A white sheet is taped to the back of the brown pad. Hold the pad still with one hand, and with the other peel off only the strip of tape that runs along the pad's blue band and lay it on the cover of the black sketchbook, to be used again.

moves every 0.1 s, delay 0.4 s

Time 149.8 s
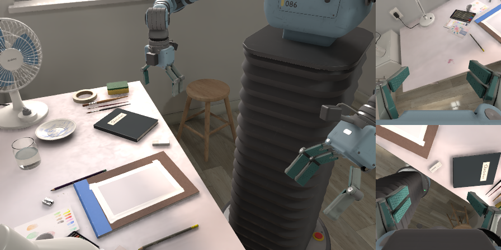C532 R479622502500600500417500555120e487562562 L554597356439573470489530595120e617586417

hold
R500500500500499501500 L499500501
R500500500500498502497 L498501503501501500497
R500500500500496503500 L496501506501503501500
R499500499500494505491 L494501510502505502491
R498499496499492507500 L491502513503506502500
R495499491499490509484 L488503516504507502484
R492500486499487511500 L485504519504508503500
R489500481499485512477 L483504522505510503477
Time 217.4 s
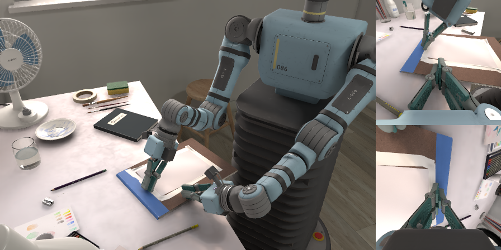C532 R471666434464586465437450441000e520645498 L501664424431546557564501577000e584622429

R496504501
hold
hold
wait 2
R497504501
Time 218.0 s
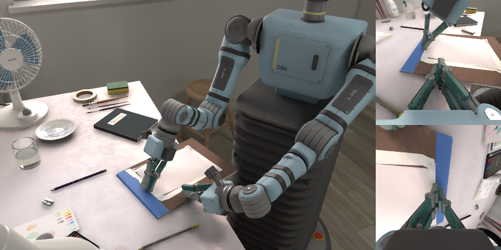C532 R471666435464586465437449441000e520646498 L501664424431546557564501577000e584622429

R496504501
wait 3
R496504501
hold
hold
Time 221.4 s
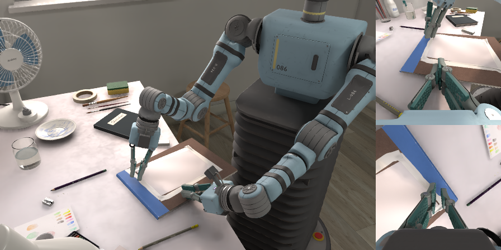C532 R462662445478594475403478503012e503638503 L501664424431546556564500577000e584622429

R489502510500524481503
R491504508501520484500
R493505506501516487500
R495506503501510492500
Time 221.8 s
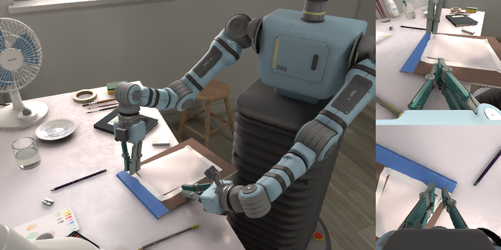C532 R457662451500597477412511547015e492630506 L501664424431546556564500577000e584622429

R497506501502504496500
R498505499502501498500
R498504499
hold
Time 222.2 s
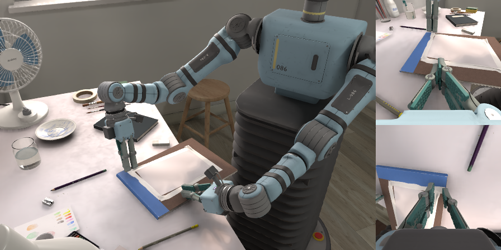C532 R454663455516595475434530570018e487625508 L501664424431546556564500577000e584622429

R498503499
hold
hold
R497502498
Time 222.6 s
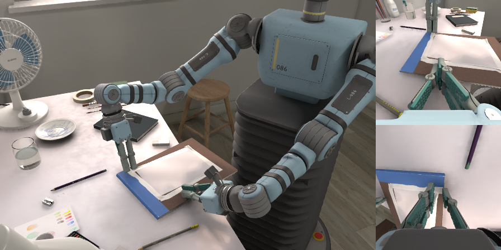C532 R453665455519595476439531573018e487623507 L501664424431546556564500577000e584622429

R495503498500500499497
R493504497
R492505497
R492505497
R493505497
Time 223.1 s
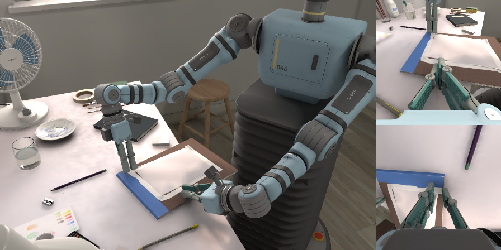C532 R453665455519595476438531573018e487623506 L501664424431546556564501577000e584622429

R495505496
R497506497
R498506498
R498506498
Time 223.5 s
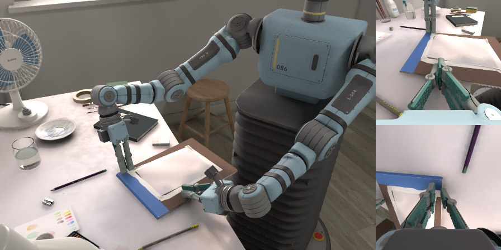C532 R451666455520595476439531573014e486621505 L501664424431546556564501577000e584622429

R498506498
hold
hold
R499505498500500500497
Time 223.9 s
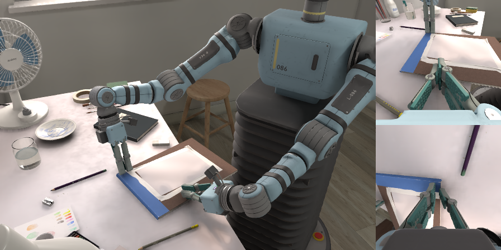C532 R450666455520595476439531573013e486620504 L501664424431546556564501577000e584622429

R498505498500500500496
R498505499500500500509
hold
R498505499501500500497
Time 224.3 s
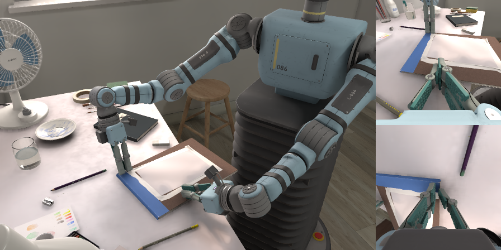C532 R450666455520595476439531573013e486620504 L501664424431546556564501577000e584622429

hold
hold
R498505499 L499509500
hold
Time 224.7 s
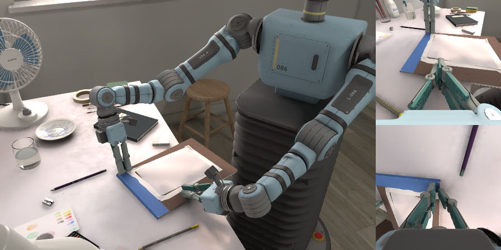C532 R450666455520595476438531572012e485621504 L501664424431546556564501577000e584622429

R497506500
hold
hold
hold
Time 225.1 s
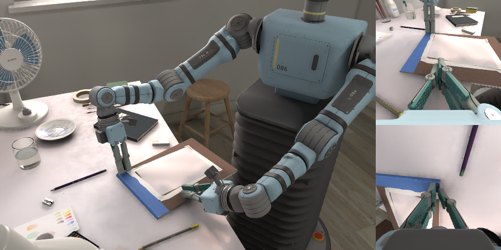C532 R449666455520595476438531573010e485620504 L501664424431546556564501577000e584622429

hold
hold
hold
hold
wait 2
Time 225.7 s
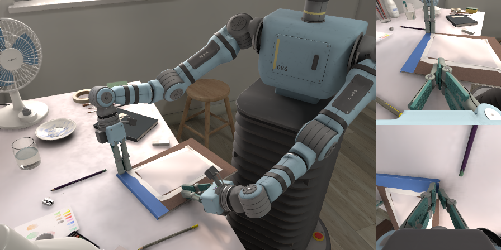C532 R449666455520595476439531573010e485620504 L501664424431546556564501577000e584622429

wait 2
R498503500
R498500500
R498496499
R499493498500500500503
R504493494499500499500
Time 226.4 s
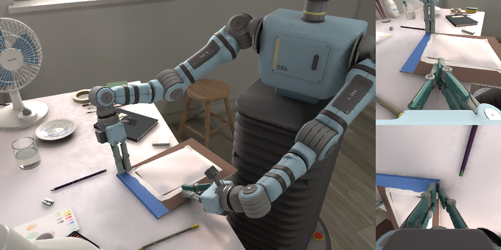C532 R449666455520595476439531572010e485620504 L501664424431546556564501577000e584622429

R509495490498500498500
R515498485497500497500
R518500482497500497500
R521501480496500496500
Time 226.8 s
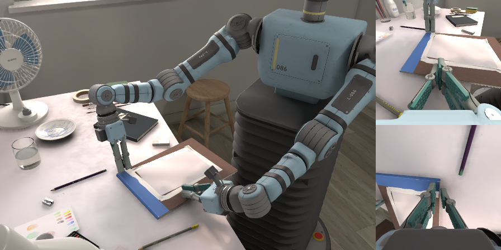C532 R449664455519595476439531573015e485620504 L501664424431546557564500577000e584622429

R521501480496500496500
R519502482496500496500
R515502485497500497500
R510504489
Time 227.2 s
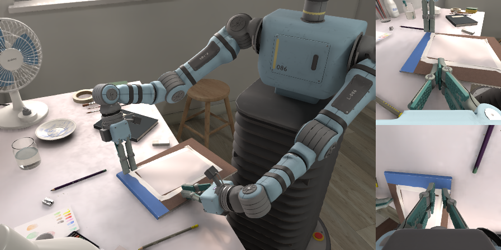C532 R455662450522594473439535572015e487622503 L501664424431546557564500577000e584622429

R504506494499500498500
R500506497
R498506499
R498506499
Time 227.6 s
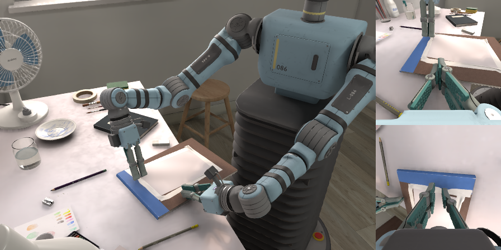C532 R464662444525591468441541570015e490626502 L501664424431546557564500577000e584622429

R498505499
hold
R498504499
hold
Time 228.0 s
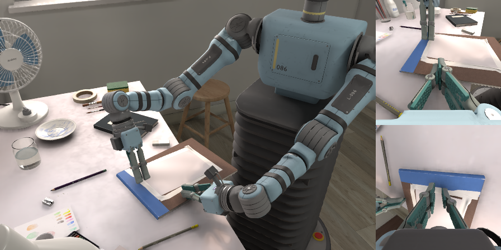C532 R465664442527591467442542569015e491627501 L501664424431546557564500577000e584622429

R498504499
R498504499
R498504499
R498504499
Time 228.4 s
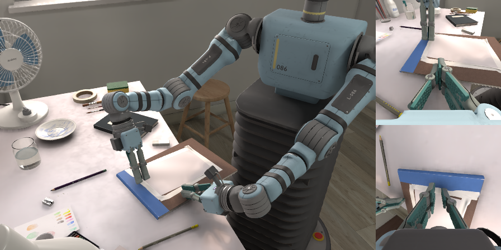C532 R465664442527591467442542569015e491627502 L501664424431546557564501577000e584622429

hold
R498504499
hold
R498503499
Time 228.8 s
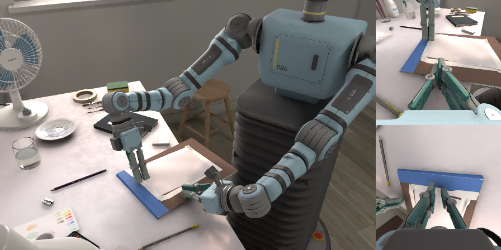C532 R465664443527591467442542569014e491627502 L501664424431546557564501577000e584622429

R498503499
hold
R498503500
hold
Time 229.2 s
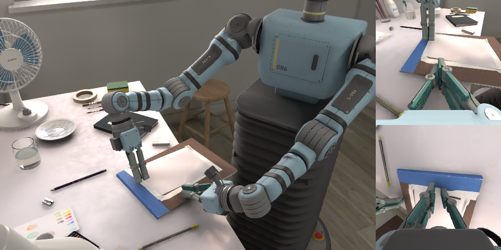C532 R465665443527591467442542569014e491627502 L501664424431546557564501577000e584622429

R497503499
R497503499
hold
R498503500
hold
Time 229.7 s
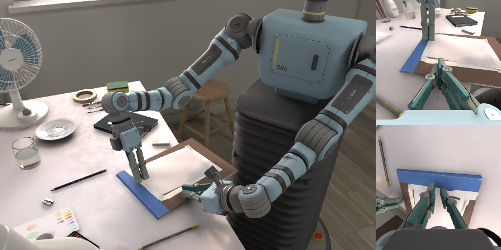C532 R464665443527591467442542569014e491627502 L501664424431546557564500577000e584622429

R497502500
hold
hold
hold
